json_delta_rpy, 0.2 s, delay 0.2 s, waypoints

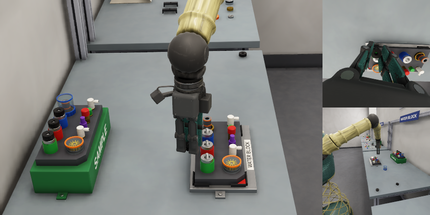R 859 8 976, 2 0 -100, -67 -74 -1, 24. Camera 1275 919 1684, -31 -80 -52, -92 39 -5

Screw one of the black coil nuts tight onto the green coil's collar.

{"arm": {"position": {"x": -38.0, "y": 13.8, "z": -2.0}, "rotation": {"roll": 0.2, "pitch": 0.7, "yaw": 15.1}, "grip": 0.17}}
